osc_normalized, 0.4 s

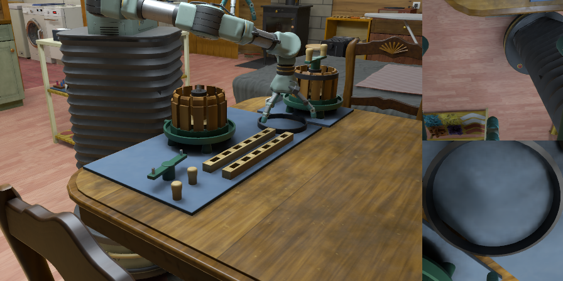R 634 -137 747, 0 0 -100, -100 8 0, 142, tips 0 -103 132, 89 51 133, -87 50 134. L 413 198 1044, 0 0 -100, 0 -100 0, 142, tips 0 82 147, 71 -41 147, -71 -41 147. Base. Camera 664 -1477 1186, -19 91 -37, 98 20 -1

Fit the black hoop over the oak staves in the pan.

[-0.001, 0.002, -0.095, 0.000, 0.000, 0.000, -1.00, 0.000, 0.019, 0.015, -0.035, -0.019, 0.023, 0.028, -0.016, 0.017, 0.000, 0.000, 0.000, 0.000, 0.000, 0.000, -1.00, 0.000, 0.000, 0.000, 0.000, 0.000, 0.000, 0.000, 0.000, 0.000, 0.000, 0.000, 0.000]
